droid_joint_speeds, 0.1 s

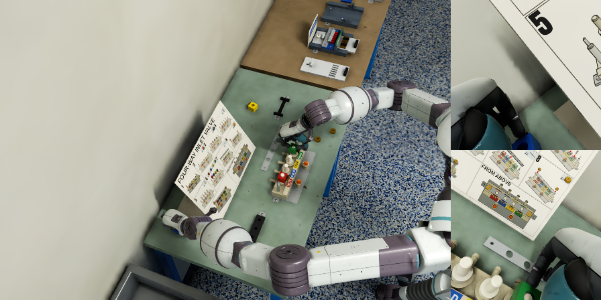R joints 62 44 -44 117 41 -95 50, 655 -184 85, -17 -1 -99, 98 -1 -17, 16, tips 24 32 134, 26 82 136, 9 55 79. L joints 114 35 -130 64 72 -15 48, 974 309 18, 17 -2 -98, -97 14 -18, 18, tips 25 -31 134, 26 -83 136, 8 -54 93. Torso joints 503. Base. Camera 334 975 1772, 28 -50 -82, -91 -40 -7

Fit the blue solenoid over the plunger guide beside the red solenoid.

[-0.04, 0.01, 0.00, -0.01, -0.02, 0.05, -0.01, 0.99, 0.000, 0.000, 0.000, 0.000, 0.000, 0.000, 0.000, 0.000, 0.000, -0.01, 0.00, 0.01, 0.00, -0.02, 0.00, 0.02, 0.86, 0.010, 0.027, -0.009, -0.002, -0.030, -0.008, 0.000, 0.000, 0.000, 0.000, 0.000, 0.000, 0.00]
